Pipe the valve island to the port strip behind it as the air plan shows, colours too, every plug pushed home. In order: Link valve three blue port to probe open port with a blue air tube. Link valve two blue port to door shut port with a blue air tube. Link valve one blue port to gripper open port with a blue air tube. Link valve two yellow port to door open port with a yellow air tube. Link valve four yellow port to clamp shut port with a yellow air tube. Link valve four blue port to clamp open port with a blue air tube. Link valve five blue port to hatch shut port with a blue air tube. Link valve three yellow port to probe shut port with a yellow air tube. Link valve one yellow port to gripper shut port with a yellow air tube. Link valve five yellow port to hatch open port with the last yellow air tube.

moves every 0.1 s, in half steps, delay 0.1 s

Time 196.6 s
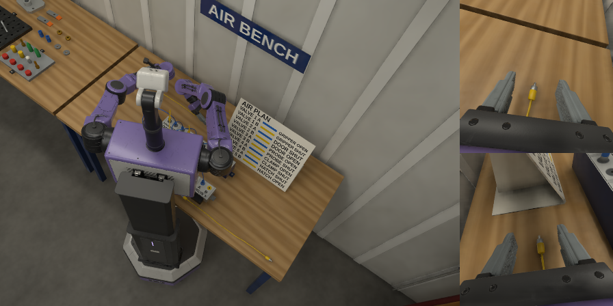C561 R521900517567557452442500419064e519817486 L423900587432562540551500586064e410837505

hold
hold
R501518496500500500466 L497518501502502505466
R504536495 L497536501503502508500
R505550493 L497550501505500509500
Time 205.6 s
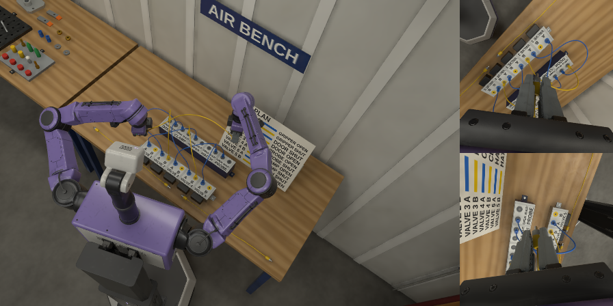C561 R545838450495598481479480404013e560785378 L449822446505597523497477597013e370802442

R540606524513490537500 L536560474494478465500
R530596521515488534500 L542590480497474464500
R526586515513488531500 L548610482498472462500e502632501
R520574510515490527500 L551620486499472465500e506638491
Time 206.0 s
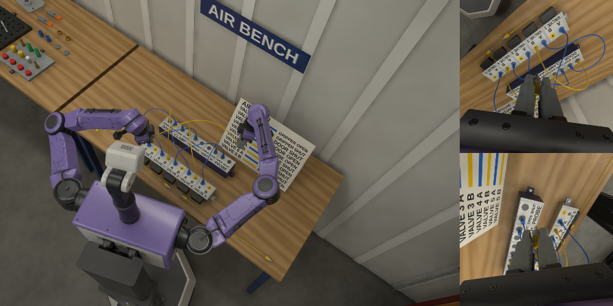C561 R552855454475596486489483402013e567798377 L456832442520595522481482597013e371814444

R517566507514490525500 L552624488498474467500e501634481
R513558505512492524500 L552626493499474470500
R509554506513492522500 L551626497499476470500e500630457
R503552503511492522500 L550626498500476472500e509648439
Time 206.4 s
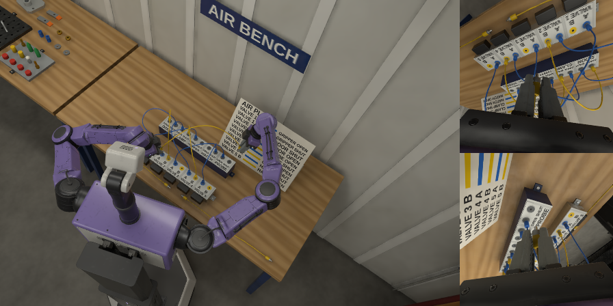C561 R555866455461592491497489401013e570807376 L464853440533591525464488592013e371835442

R499552502511490522500 L550626498500478472500e514662415
R496552500511492522500 L551626501500478474500e520660396
R492554499511492522500 L552626505501480477500e521646381
R481558499510492519500 L553620513501482481500e527620384
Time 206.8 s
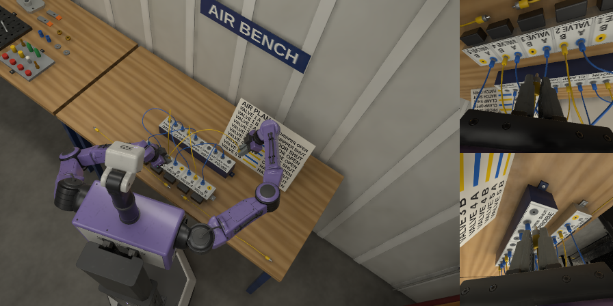C561 R554874455451587494503494400013e571813376 L473873441544585529451495587013e373860430

R471560497508492518500 L554610517501486486500e533594395
R462558498506494513500 L548592519502490490500e534564421
R462552498504498510500 L541574521e530542445
R464542499 L533554520
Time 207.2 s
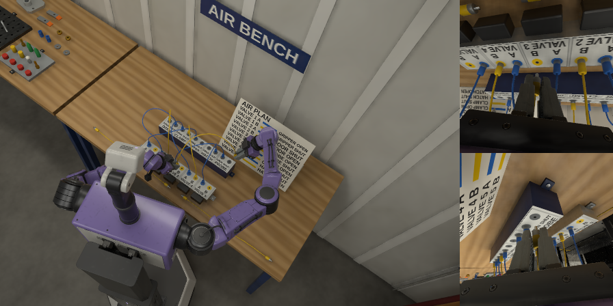C561 R549885455442582495507500400013e571820376 L482892444548581533444500583013e379879411

R471534497501500503500 L526540517
R479522498 L517524511
hold
hold
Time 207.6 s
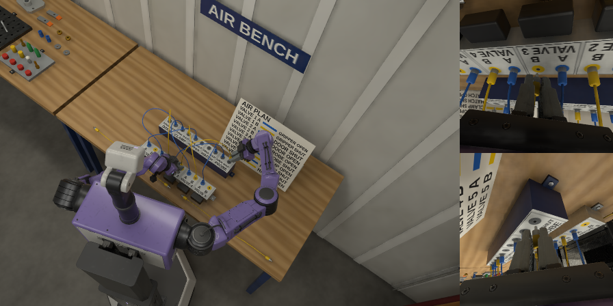C561 R545890455441581496507500400013e570822376 L486897446548581533444500583013e382881409

hold
hold
R501504498 L500502500
R503510499 L497508501
R503514499e499514504 L497512501
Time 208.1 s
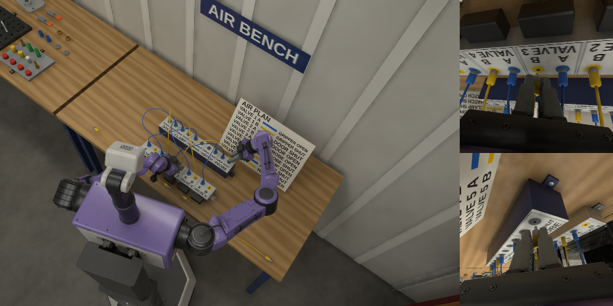C561 R545890455441581496507500400013e570822376 L486897446549581534444500583013e382881409

R502516501 L497516501
R500518500 L500518500
R500520500 L500522500
R500524500500500500500 L500524500
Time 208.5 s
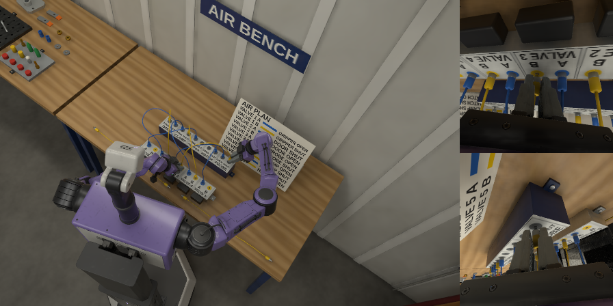C561 R545892455441581496507501400013e570824377 L485900446549580534444499583013e381881407

R500526500 L500526500
R500526500 L500526500
hold
R500512500 L502514501
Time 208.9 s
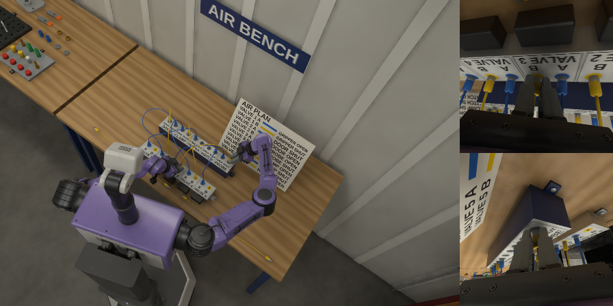C561 R545894455441580497507501400013e569825377 L485901446550579535444499583013e381882406

R500498500 L500498500
R500496500 L500496500497500503500
hold
hold
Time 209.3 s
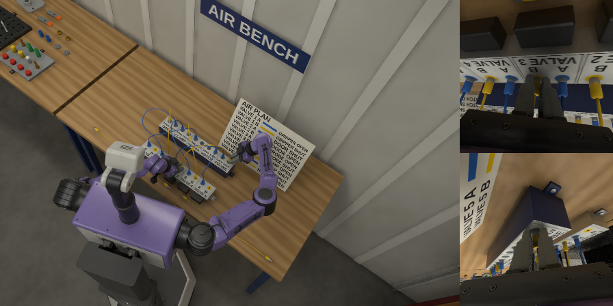C561 R545894455441581496507500400013e570825377 L485901446549581533444500583013e381882407

hold
R501496498500500500513 L500496500500500500513
hold
hold
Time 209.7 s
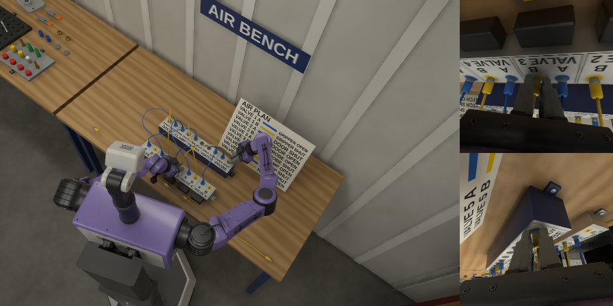C561 R545894455441581496507500400026e570825377 L486901446549581533444500583026e381882407

hold
R506488502 L494490498
R514468501498502499500 L486468492
R527442502495504496500 L475440486502504505500
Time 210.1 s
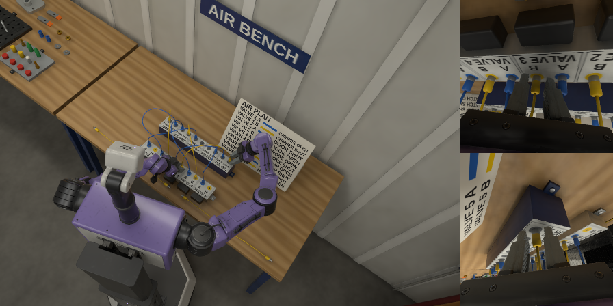C561 R546893455441581496507500400026e570825377 L485900446549581533444500583026e381881407

R537420500491508490500 L465412480506510511500
R539406500486514486500 L458394477512516518500
R537400500479518483500e497450501 L451382478516520524500
R529402498475520481504 L448376484519522529504
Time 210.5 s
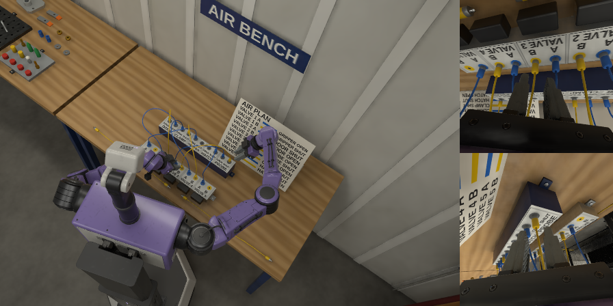C561 R551880455445583495502495400026e571819376 L480886443546582534449493585026e379877414

R522406498471522480500 L446370489520522532500
R514412497469522481500 L447368494523524533500
R509414493469522481500 L448368496525524534500
R503416488468522483500 L449370499525524534500
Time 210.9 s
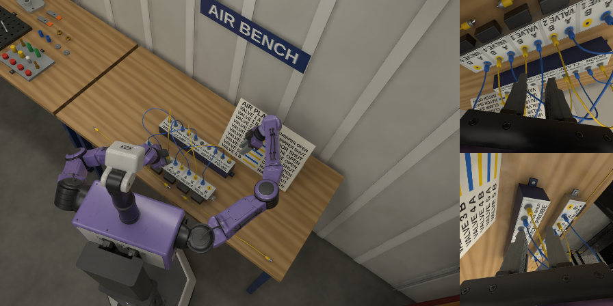C561 R555863454454588486486477404030e568808379 L470862441535584541465472589030e379856435

R498418484468522483500 L451372504525524534500
R493422476468522483500 L453378509525524534500
R487426469469522481500 L456384513525524536500
R480430458469522481500 L461396517525524536500e485350522
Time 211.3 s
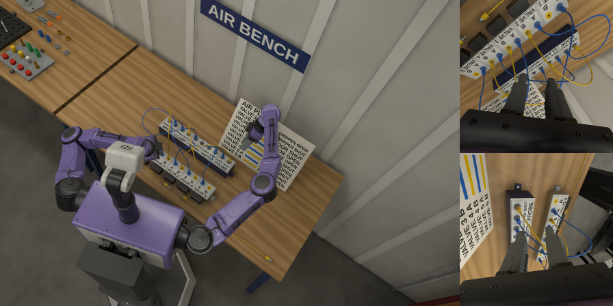C561 R555851452460589477473465410030e565801381 L463844442526584548481456588030e379838443

R476436447471522482500 L467406523525524536500
R470442434471522482500e505452465 L473424530523524535500
R465450421471520480500 L480442535521524534500
R463460421475518481500 L486462535518522531500
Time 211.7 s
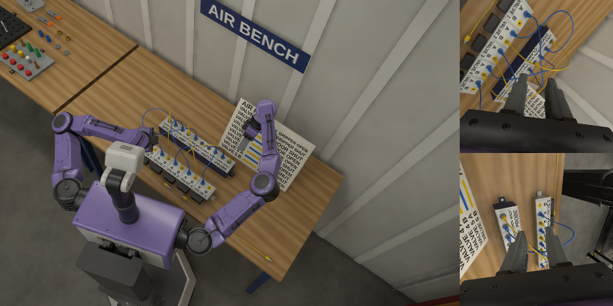C561 R551841443466588468457455422030e564793378 L458830446517581556503443582030e376816445

R465472426479516483500 L493478534516520526500
R471484443485512488500 L497490525510514519500
R482492465
hold
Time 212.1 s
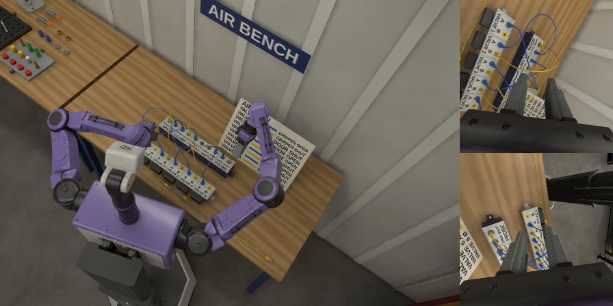C561 R545836432471588461446452431030e566786370 L456826451512578561521438576030e375809445

R498500495497500501500 L501500503
hold
hold
B500500501
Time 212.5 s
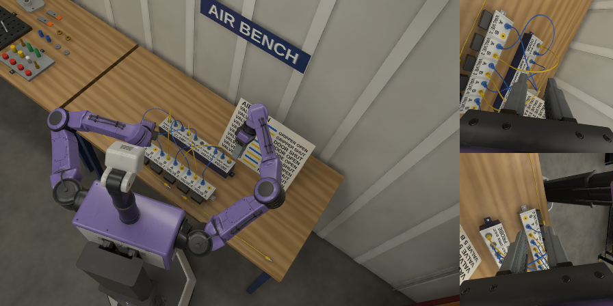C561 R545836431471587460446451432030e566785369 L457826451511578561522438575030e375808444

R500500500 B504500509
B510500524
R498502506 L499502504 B516501542
L496504509500500500500 B522501556
